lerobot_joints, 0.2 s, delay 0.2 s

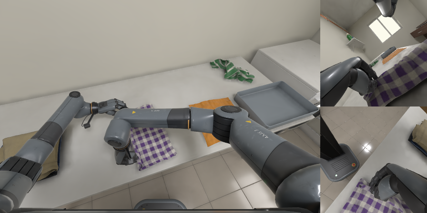R joints 60 10 -79 82 -119 80 156, 330 109 874, 18 -55 -82, -25 78 -57, 0, tips 16 46 121, 24 58 124, 6 57 124, -13 54 121. L joints 22 38 -17 66 119 -67 -93, 581 203 873, 19 -57 -80, -25 76 -60, 0, tips 17 -44 121, 24 -58 124, 6 -57 124, -13 -53 121. Torso joints 755. Base. Head 0 52. Camera 126 0 1503, 62 0 -78, 0 -100 0
{"right_j1.pos": 59.9, "right_j2.pos": 10.3, "right_j3.pos": -79.3, "right_j4.pos": 82.1, "right_j5.pos": -119.5, "right_j6.pos": 79.6, "right_j7.pos": 155.9, "right_grip.pos": 0, "right_thumb_x.pos": 15.9, "right_thumb_y.pos": 45.6, "right_thumb_z.pos": 120.8, "right_index_x.pos": 24.5, "right_index_y.pos": 57.7, "right_index_z.pos": 124.0, "right_middle_x.pos": 5.6, "right_middle_y.pos": 57.5, "right_middle_z.pos": 123.6, "right_ring_x.pos": -13.2, "right_ring_y.pos": 53.7, "right_ring_z.pos": 121.1, "left_j1.pos": 22.2, "left_j2.pos": 38.1, "left_j3.pos": -17.4, "left_j4.pos": 65.6, "left_j5.pos": 119.0, "left_j6.pos": -66.6, "left_j7.pos": -92.5, "left_grip.pos": 0, "left_thumb_x.pos": 16.6, "left_thumb_y.pos": -44.3, "left_thumb_z.pos": 120.8, "left_index_x.pos": 24.5, "left_index_y.pos": -57.5, "left_index_z.pos": 124.2, "left_middle_x.pos": 5.6, "left_middle_y.pos": -56.8, "left_middle_z.pos": 123.7, "left_ring_x.pos": -13.1, "left_ring_y.pos": -53.1, "left_ring_z.pos": 121.3, "t1.pos": 754.6, "forward.pos": 0.0, "left.pos": 0.0, "turn_left.pos": 0.0, "pan.pos": 0.0, "tilt.pos": 51.7}

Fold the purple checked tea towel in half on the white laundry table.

{"right_j1.pos": 59.2, "right_j2.pos": 15.7, "right_j3.pos": -77.9, "right_j4.pos": 87.1, "right_j5.pos": -117.8, "right_j6.pos": 78.5, "right_j7.pos": 154.4, "right_grip.pos": 0, "right_thumb_x.pos": 20.2, "right_thumb_y.pos": 64.8, "right_thumb_z.pos": 111.0, "right_index_x.pos": 23.6, "right_index_y.pos": 44.5, "right_index_z.pos": 118.3, "right_middle_x.pos": 5.6, "right_middle_y.pos": 50.4, "right_middle_z.pos": 120.5, "right_ring_x.pos": -13.2, "right_ring_y.pos": 53.6, "right_ring_z.pos": 121.1, "left_j1.pos": 22.7, "left_j2.pos": 38.4, "left_j3.pos": -19.5, "left_j4.pos": 70.0, "left_j5.pos": 116.3, "left_j6.pos": -62.9, "left_j7.pos": -87.9, "left_grip.pos": 0, "left_thumb_x.pos": 20.6, "left_thumb_y.pos": -63.9, "left_thumb_z.pos": 111.1, "left_index_x.pos": 23.4, "left_index_y.pos": -42.3, "left_index_z.pos": 117.9, "left_middle_x.pos": 5.6, "left_middle_y.pos": -51.2, "left_middle_z.pos": 121.2, "left_ring_x.pos": -13.2, "left_ring_y.pos": -53.1, "left_ring_z.pos": 121.3, "t1.pos": 754.6, "forward.pos": 0.0, "left.pos": 0.0, "turn_left.pos": 0.0, "pan.pos": -0.2, "tilt.pos": 51.7}
